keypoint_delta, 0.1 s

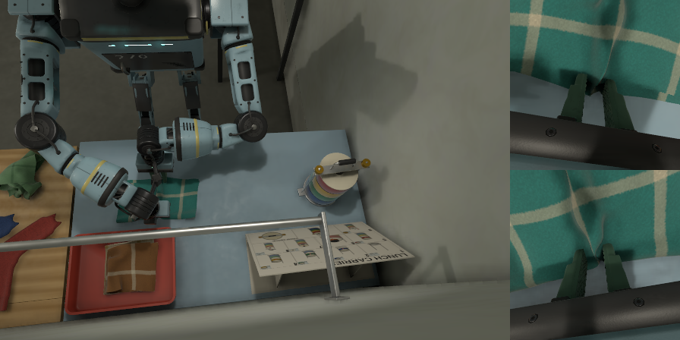R -220 1091 255, 0 99 10, 100 -1 4, 21. L -222 1091 377, 1 97 -24, -100 0 -4, 21. Base. Camera 1106, 9 93 36, 99 -10 0

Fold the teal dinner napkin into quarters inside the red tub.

R500502499504500502495500502 L501502500505500500496500500
